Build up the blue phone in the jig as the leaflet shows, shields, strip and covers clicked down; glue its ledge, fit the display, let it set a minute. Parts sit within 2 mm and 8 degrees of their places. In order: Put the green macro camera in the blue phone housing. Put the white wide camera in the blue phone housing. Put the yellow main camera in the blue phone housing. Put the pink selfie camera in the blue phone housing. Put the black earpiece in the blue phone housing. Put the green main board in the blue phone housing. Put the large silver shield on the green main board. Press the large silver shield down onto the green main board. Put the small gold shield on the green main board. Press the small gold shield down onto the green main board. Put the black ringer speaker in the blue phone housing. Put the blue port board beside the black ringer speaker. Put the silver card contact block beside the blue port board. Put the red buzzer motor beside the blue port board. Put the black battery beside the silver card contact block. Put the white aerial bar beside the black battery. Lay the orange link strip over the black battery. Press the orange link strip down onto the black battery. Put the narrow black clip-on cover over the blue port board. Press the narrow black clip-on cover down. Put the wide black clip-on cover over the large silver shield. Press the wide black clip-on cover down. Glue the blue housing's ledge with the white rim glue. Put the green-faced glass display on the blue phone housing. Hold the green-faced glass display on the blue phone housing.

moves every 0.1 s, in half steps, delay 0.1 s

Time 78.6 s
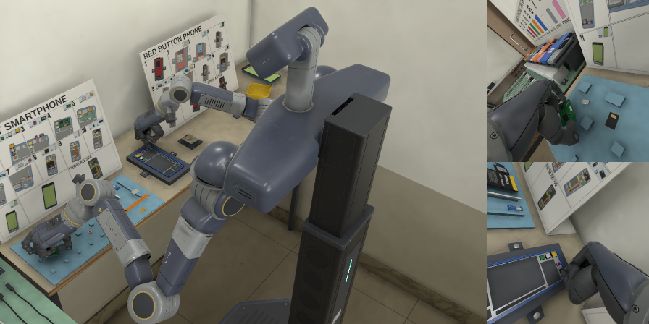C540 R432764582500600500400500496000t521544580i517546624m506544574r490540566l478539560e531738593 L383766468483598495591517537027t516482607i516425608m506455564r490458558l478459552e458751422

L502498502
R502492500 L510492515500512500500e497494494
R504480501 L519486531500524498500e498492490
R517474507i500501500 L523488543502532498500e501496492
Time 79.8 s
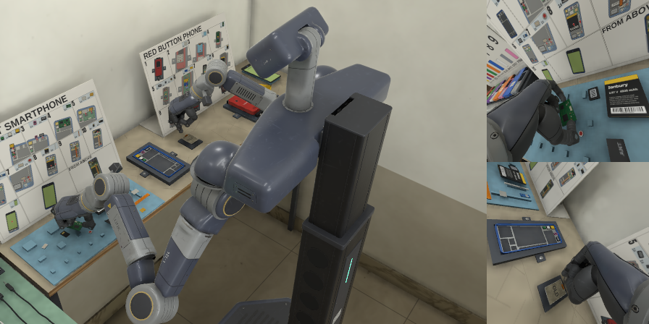C540 R461755594499600500400499496000t521544580i517548625m506544574r490540566l478539560e552742596 L395764493488599505597513478027t516482607i516425608m506455564r490458558l478459552e458749420

R586488535 L526498551501536496500
R571490529 L526498549501538496500
R552492520 L526498549502538498500
R528494510 L526498551502536498500
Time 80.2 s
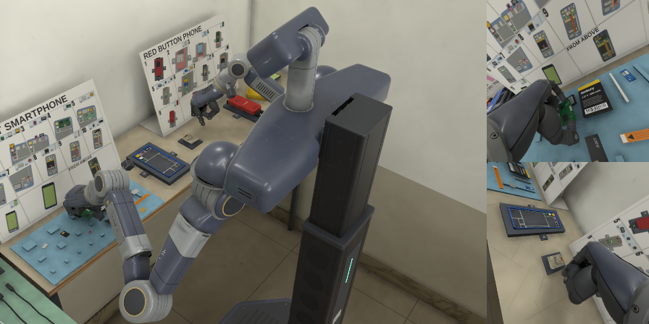C540 R477752601499600500400499496000t521544580i517548625m506544574r490540566l478539560e565746593 L400764504493599508587510452027t516482607i516425608m506455564r490458558l478459552e455747420

L526500551501536496500
L526500549501536496500
L526498549502536498500e469478511
L526498551502536498500
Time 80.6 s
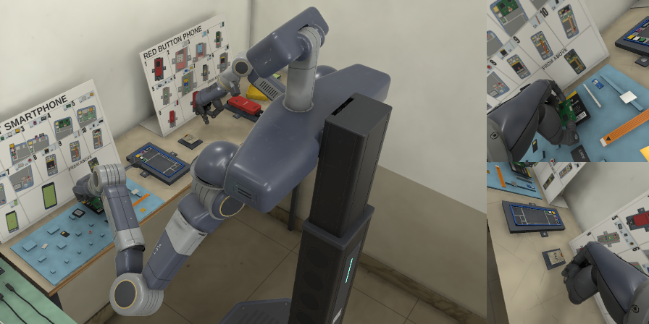C540 R479752602500600500400500496000t521544580i517548625m506544574r490540566l478539560e567746593 L406764515498600510571508430027t516482607i516425608m506455564r490458558l478459552e449744422

L526498551500538498500
L526498551498538498500
L526498551498536498500
L526498551500536498500
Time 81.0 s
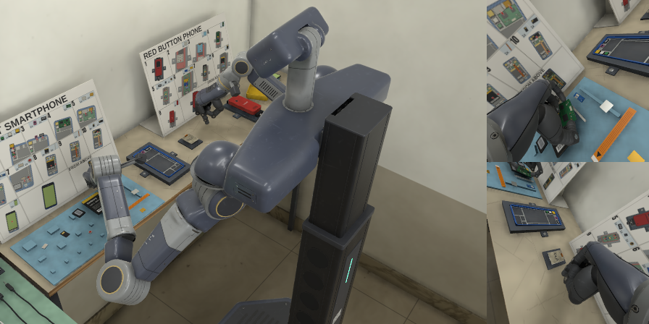C540 R479752601500600500400500496000t521544580i517548625m506544574r490540566l478539560e567746593 L411764527502600508548506413027t516482607i516425608m506455564r490458558l478459552e442739426

L526498551498536498500
L528498550498536498500
L528498550498536498500
L526498551498536498500e471476551
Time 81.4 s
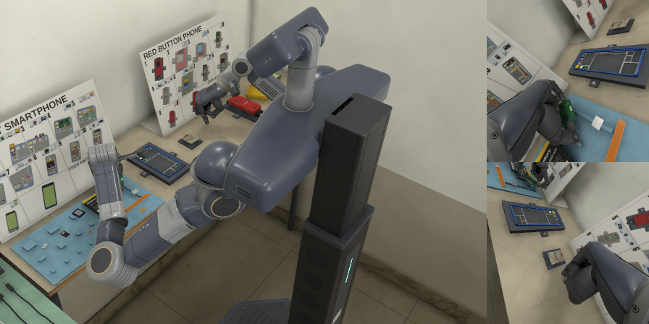C540 R479752602500600500400500496000t521544580i517548625m506544574r490540566l478539560e567746593 L417764538505600505523504403027t516482607i516425608m506455564r490458558l478459552e435735435

L526498553498538498500e472474555
L526498553500538498500e477478558
L526498551500536498500
L526498551498536498500
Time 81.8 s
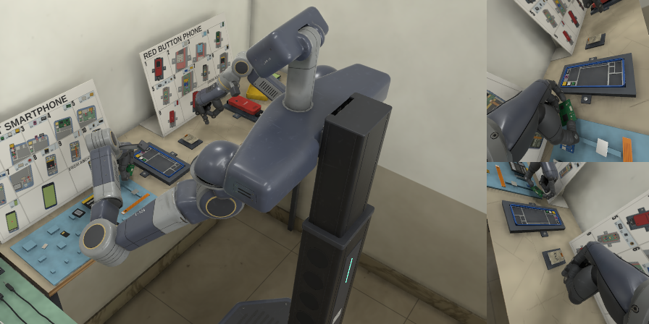C540 R479752602500600500400500496000t521544580i517548625m506544574r490540566l478539560e567746593 L423764550508600502494502400027t516482607i516425608m506455564r490458558l478459552e429730447

L528498550498536498500
L528498550498536500500
L528498550498536500500
L526498551498536498500
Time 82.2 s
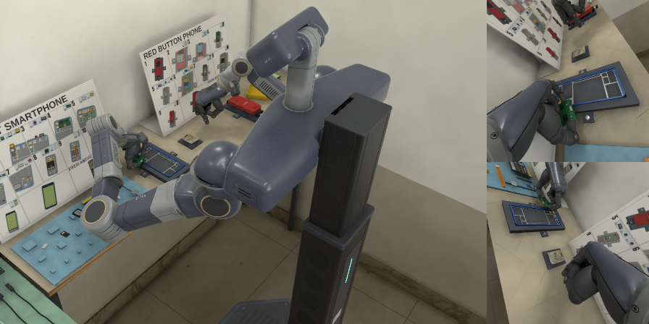C540 R479752602500600500400500496000t521544580i517548625m506544574r490540566l478539560e567746593 L429763562508600497464500407027t516482607i516425608m506455564r490458558l478459552e427725466

L526498551498536498500
L525498547498534498500
L522500539498530498500
L514504524500518500500
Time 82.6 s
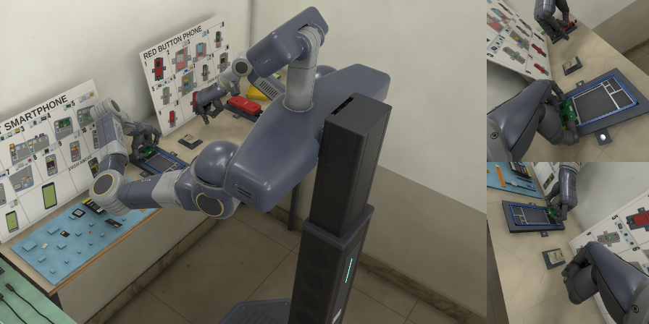C540 R480752602500600500400500496000t521544580i517548625m506544574r490540566l478539560e567746593 L434763572509599493444499417027t516482607i516425608m506455564r490458558l478459552e429722480

L505508507
L502510498
L499510496e500498500
L499506496
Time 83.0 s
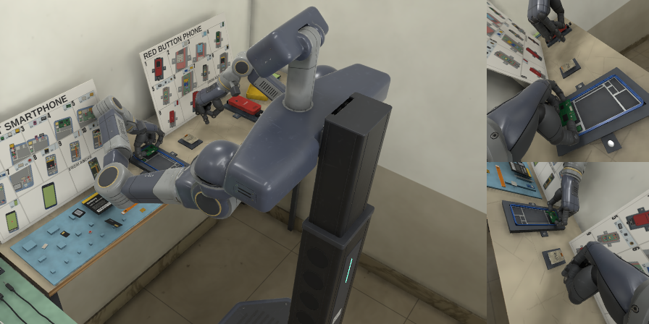C540 R480752602500600500400500496000t521544580i517548625m506544574r490540566l478539560e567746593 L435766574508599492439499421027t516482607i516425608m506455564r490458558l478459552e431721485

hold
hold
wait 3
L501498496
R499498496
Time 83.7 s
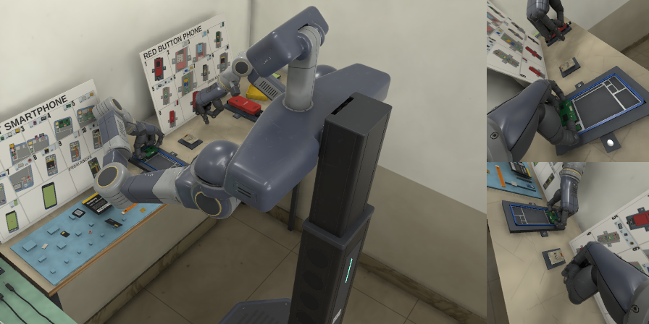C540 R480752602500600500400500496000t521544580i517548625m506544574r490540566l478539560e567746593 L435766574508599492439499420027t516482607i516425608m506455564r490458558l478459552e431720485

hold
hold
hold
L502502498500498498500
L502506498498498498500
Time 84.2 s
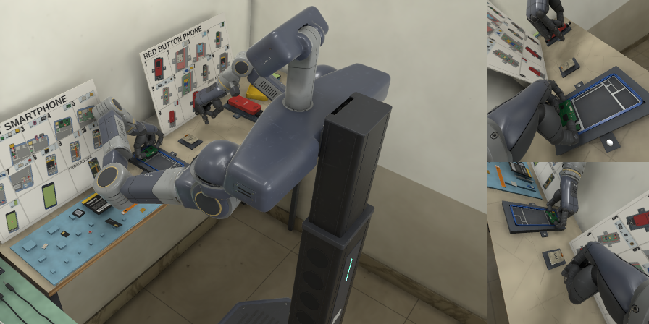C540 R479752601500600500400500496000t521544580i517548625m506544574r490540566l478539560e567746593 L435766574508599492440499420027t516482607i516425608m506455564r490458558l478459552e430720485

hold
Lt500496499i501504500
Lt500499500i500501500
Lt500501500i500499500
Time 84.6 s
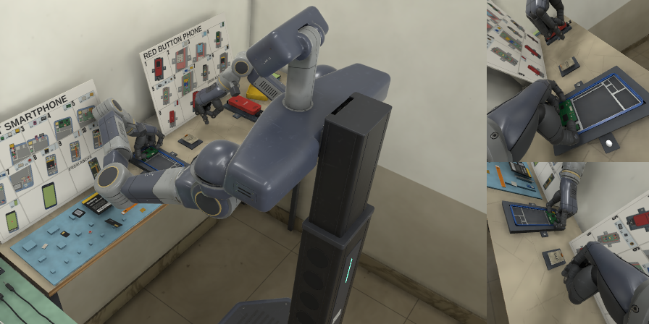C540 R479752601500600500400500496000t521544580i517548625m506544574r490540566l478539560e567746593 L435767574509599491440498420027t516482607i517425608m506455564r490458558l478459552e431721485

Lt499502500i499498499
hold
Lt500501500m500501504r500500502l500501501
L502498498t500502501i500498501m500500506l500500503
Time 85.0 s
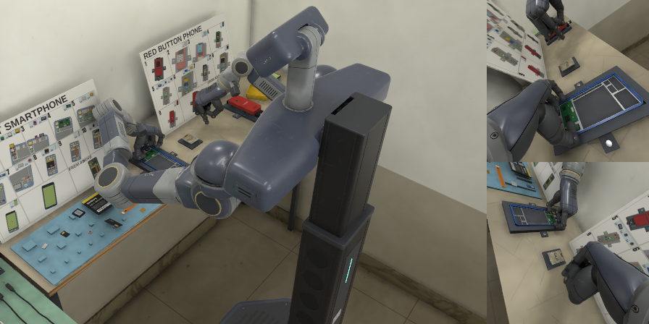C540 R479752601500600500400500496000t521544580i517548625m506544574r490540566l478539560e567746593 L435767574509599491440498420030t515484607i516423607m506456564r490458558l478459552e431721485

L502490498m500500506r500501506l501502505
R497500496 L501482494500496500500t501496499i501504500m500500507r500502507l501502507
R484502488 L497482482500484500500t501488499i501512500
R464504477 L495490468502472502500t502489499
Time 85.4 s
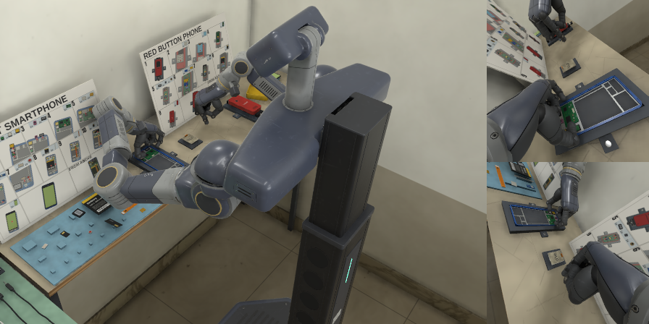C540 R479752601500600500400500496000t521544580i517548625m506544574r490540566l478539560e566746593 L435765573509599491442498418028t516483607i516424608m506456572r490460564l479461558e430720484

R442508466e460490514 L496496460502466502500t501490500i501511500
R425510459e448486516 L496496460500466502500
R418510456 L496496462501466504500t500496500
R418512456 L496496462501464504500t500499500e493508440
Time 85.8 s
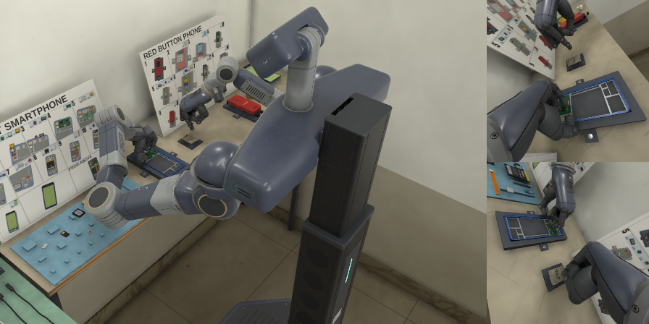C540 R465754594500600500400500496000t521544580i517548625m506544574r490540566l478539560e558744595 L434764566509599495464498407010t517471607i518436608m506456574r490460566l479461560e427724471

R418512456 L496496460502464502500t500503499i501504499m500500499r500499499l500500499e495506442
R418512454 L496498460502464502500t500501500i500501500m500500501r500499500l501500500
R418512456 L498498462501464504500t500500499i500502499m500501500
R423512459 L498498462501466504500t500496499i500503499m500500498r500500498l500499498
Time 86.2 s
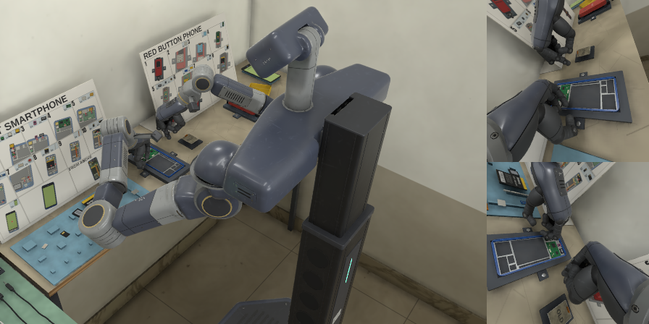C540 R447757585501600500400501496000t521544580i517548625m506544574r490540566l478539560e543741596 L432763557508600498491499400009t517472607i518438608m506457574r490459566l479461560e427727458

R440510467 L498498464500466502500t500498500i500499500m500499500r500501500l500499500
R460508478 L496498464500464502500m500499501r500500501
R482504489 L498498462498464502500l500500501
L498500462498466502500e508504470
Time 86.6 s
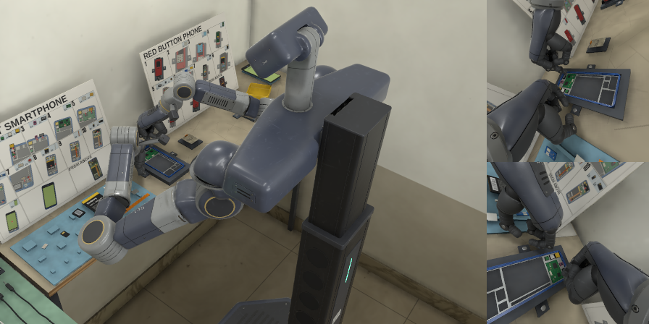C540 R435760578501600500400501496000t521544580i517548625m506544574r490540566l478539560e532738594 L431763550506600501518500402007t517469606i518438608m506456574r490460566l479460559e428729449

R502498500 L498500464498466502500
L496500464499464504500
L496502464497464505500
L496500464498464502500
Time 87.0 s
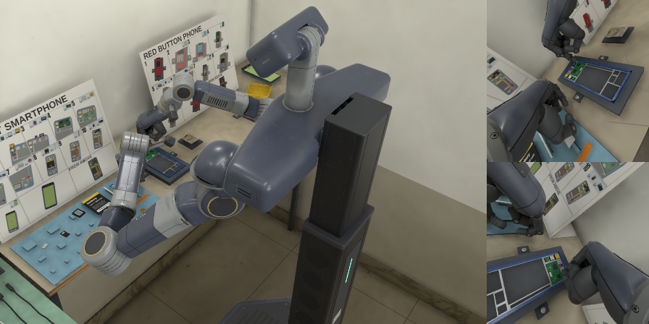C540 R435760578500600500400500496000t521544580i517548625m506544574r490540566l478539560e532738593 L430763542503600501544500410007t517469607i518437608m506456575r490459566l478460559e431732442

L498500464498464502500
L498502464498466502500e507508491
L497502466499466504500
L497502468499470504500
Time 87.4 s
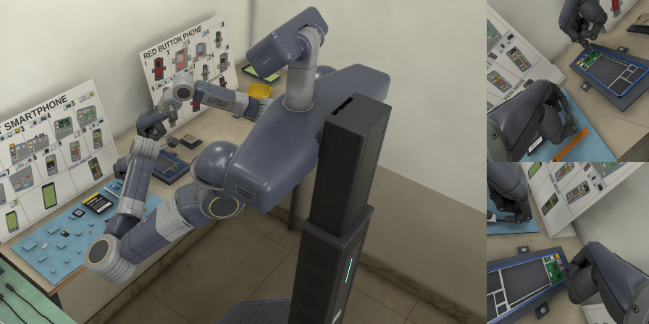C540 R435760578500600500400500496000t521544580i517548625m506544574r490540566l478539560e532738593 L429764534501600501566500425007t517469607i518437608m506456575r490459566l478460559e433735439

L501500480498482500500
L501498494498494500500
hold
L502500500
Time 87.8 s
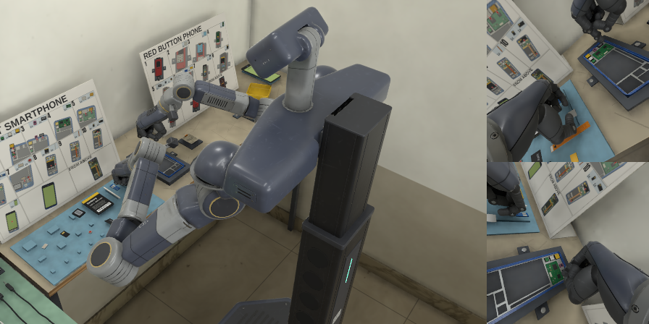C540 R435760578500600500400500496000t521544580i517548625m506544574r490540566l478539560e531738593 L429764531500600500574500433007t517469607i518437608m506456575r490459566l478460559e435736438

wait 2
L502500500
R504500501
hold
R502498500
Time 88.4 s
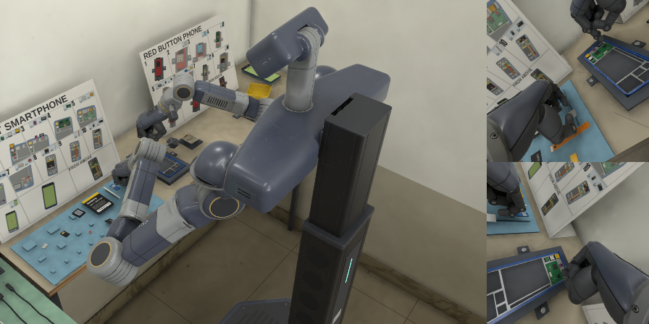C540 R435760578500600500400500496000t521544580i517548625m506544574r490540566l478539560e532738593 L429764531500600500574500433007t517469607i518437608m506456575r490459566l478460559e435736438

hold
hold
R502508488e502500500 L502508498503500504500
R503516479 L501514496505500505500
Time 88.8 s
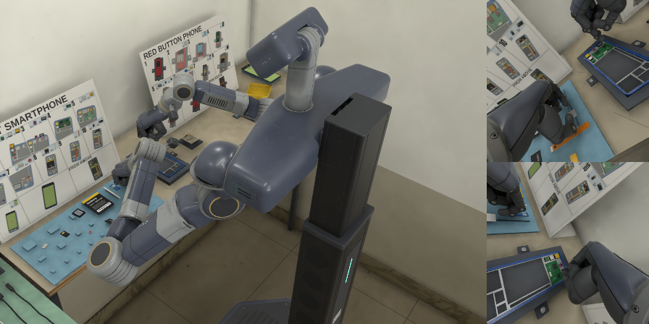C540 R435760578500600500400500496000t521544580i517548625m506544574r490540566l478539560e532738594 L429764531500600500574501433007t517469607i518437608m506456575r490459566l478460559e435736438

R503516483 L501516494
R503514493 L499516496
R502512500 L500514498
R500510502 L502510500
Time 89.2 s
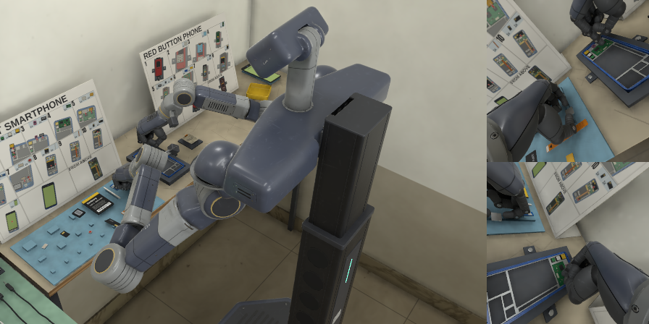C540 R435764576500600500400500496000t521544580i517548625m506544574r490540566l478539560e533740592 L428768530498600502574503433007t517469607i518437608m506456575r490459566l478460559e438739435

R502504500
hold
Ri500501500 Lt500496500i500504500
R502502500 Lt500495500i500505500
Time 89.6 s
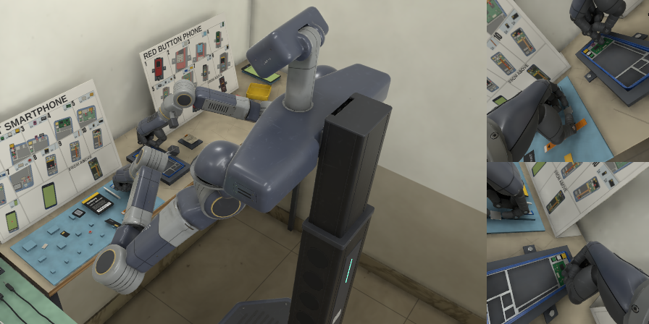C540 R435764576500600500400500496000t521544580i517547624m506544574r490540566l478539560e533740592 L428769530498600502574503433007t517469606i518437608m506456575r490459566l478460559e438739435

hold
Lt500501500i500501500
Lt501499499i501503498m500500499r500500499l501500499
Ri499503501 Lt501498498i501504497m500500497r500500497l501500497
hold
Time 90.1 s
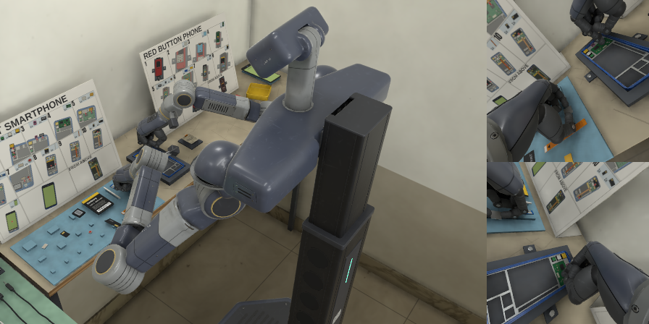C540 R435764576500600500400500496000t521544580i518546624m506544574r490540566l478539560e533740592 L428769530498600502574503433004t517467606i518440608m506456574r490459566l479460559e438739435

L502494500t500496498i500504498m500500497r500500497
Ri499504501 L502488500m500500497r500500497l500500498
L502482500m500500497l500500498
Ri499504501 L502480498m500500497r500500497l500500498
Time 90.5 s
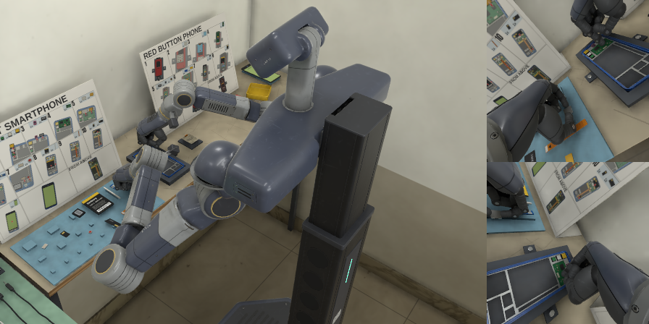C540 R435764576500600500400500496000t521544580i517546624m506544574r490540566l478539560e533740592 L428768530498600502574503433004t517467606i518440608m506456571r490460563l479460556e437739436

Lm500500497r500500497l500499498
Ri499505502 L502496500
Lm500500497r500499498l500499498
hold
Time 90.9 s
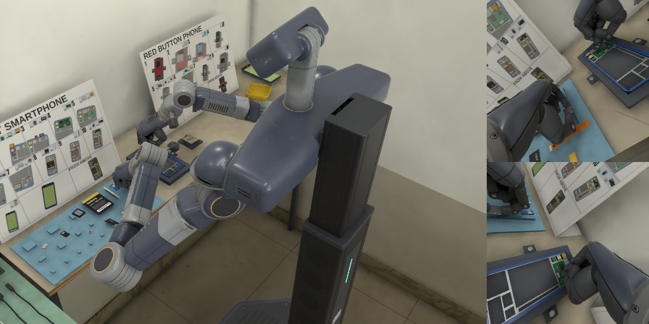C540 R435764576500600500400500496000t521544580i517547624m506544574r490540566l478539560e533740592 L429765530498600502574503433004t517467606i518440608m506456567r490460559l478459554e437738436

hold
Ri499503501 Lr500499499
L500498500
L498498500
Ri499504501
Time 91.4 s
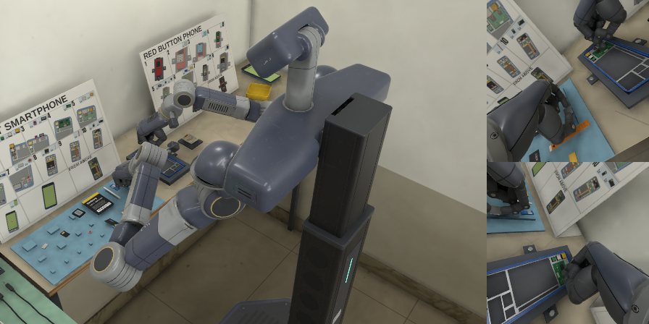C540 R435764576500600500400500496000t521544580i517547624m506544574r490540566l478539560e533740592 L428765530498600502574503433004t517467606i518440608m506456565r490458558l478459552e436738436

Ri499505501
hold
hold
Ri499506502
hold
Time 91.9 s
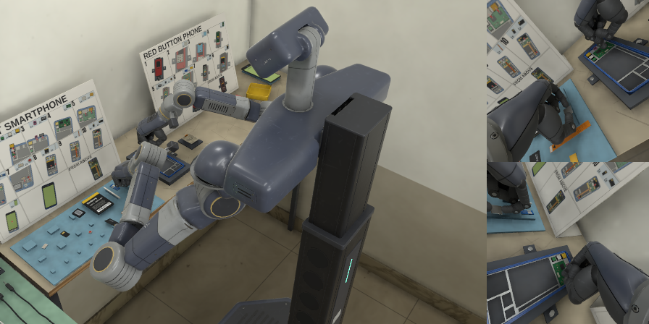C540 R435764576500600500400500496000t521544580i517547624m506544574r490540566l478539560e533740592 L428765530498600502574503433004t517467606i518440608m506456565r490458558l478459552e436738436

hold
hold
hold
Ri499503501
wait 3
Ri500502501
hold
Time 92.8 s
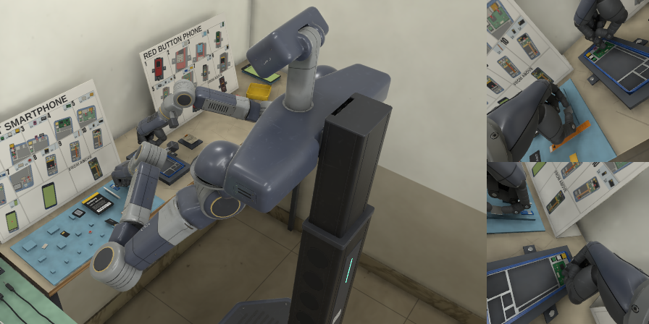C540 R435764576500600500400500496000t521544580i517549625m506544574r490540566l478539560e533740592 L428765530498600502574503433004t517467606i518440608m506456565r490458558l478459552e436738436

hold
Ri500501500
hold
Ri499503501
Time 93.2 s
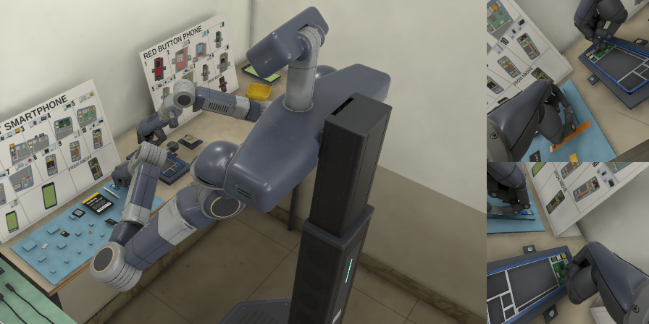C540 R435764576500600500400500496000t521544580i517549625m506544574r490540566l478539560e533740592 L428765530498600502574503433004t517467606i518440608m506456565r490458558l478459552e436738436

Ri499505502
Ri499504501
Ri499500500
Ri500499500
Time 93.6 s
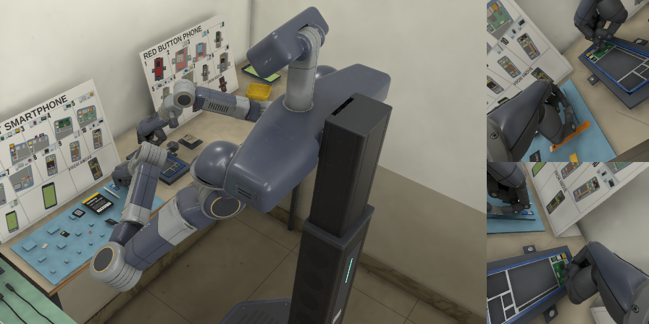C540 R435764576500600500400500496000t521544580i517550625m506544574r490540566l478539560e533740592 L428765530498600502574503433004t517467606i518440608m506456565r490458558l478459552e436738436

hold
hold
hold
hold
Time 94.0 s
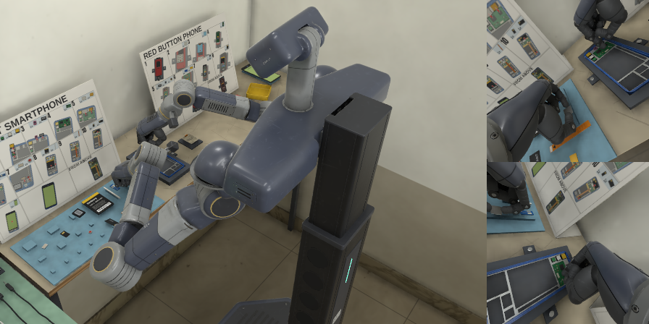C540 R435764576500600500400500496000t521544580i517549625m506544574r490540566l478539560e533740592 L428765530498600502574503433004t517467606i518440608m506456565r490458558l478459552e436738436

Ri500499500
hold
R502492500
R504480501 L502498502
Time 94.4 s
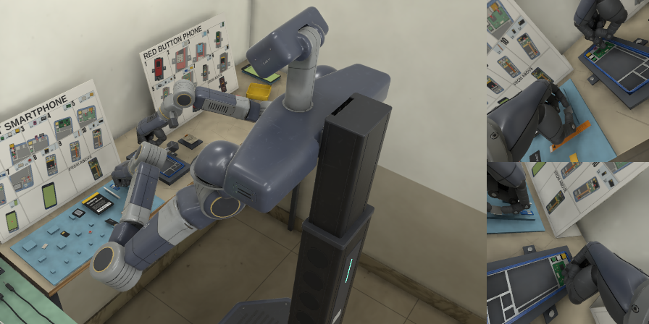C540 R435764576500600500400500496000t521544580i517548624m506544574r490540566l478539560e532740592 L428765530498600502574503433004t517467606i518440608m506456565r490458558l478459552e436738436

R517472507 L505494519500498500500
R535472517 L506490542e477488550
R556476532 L506492568500496502500e473484575
R573482543 L508496588500496502500e478484594
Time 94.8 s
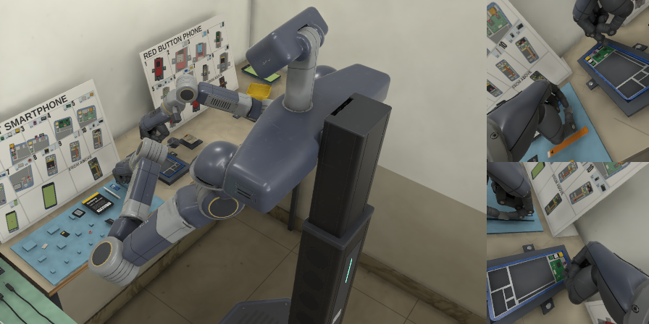C540 R438759577500600500400500496000t521544580i517547624m506544574r490540566l478539560e534739594 L428764534498600502574503433004t517467606i518440608m506456565r490458558l478459552e434737441

R584484548 L509500598500496500500e486484603
R586486547 L509500600500496500500e492482604
R586484547 L509500598500494502500e500480601
R586484545 L508498594e507478594
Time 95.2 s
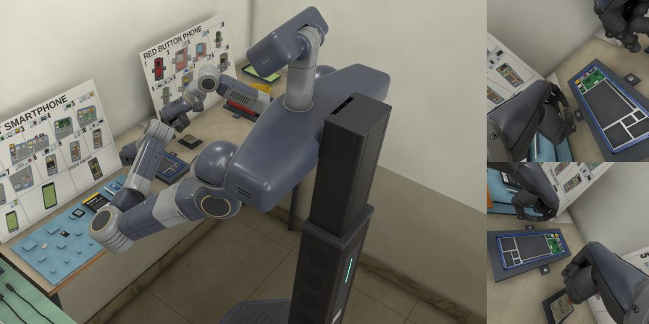C540 R455756588499600500400499496000t521544580i517547624m506544574r490540566l478539560e549743595 L430764555498600501577502436004t517467606i518440608m506456565r490458558l478459552e430733463

R584486546 L508498576502496502500e511482573
R582488544 L506500554e510488551
R566488534 L502506528
R546490523 L499510508502500500500
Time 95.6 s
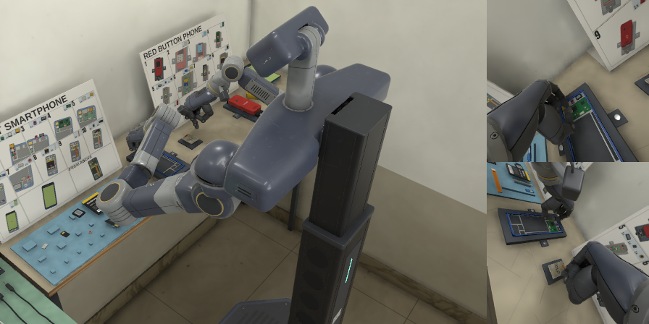C540 R473753598499600500400499496000t521544580i517547624m506544574r490540566l478539560e563745594 L431764572497600501578503438004t517467606i518440608m506456565r490458558l478459552e432729480

R524494510 L497512496
L499510494
R500500498 L501506496
hold
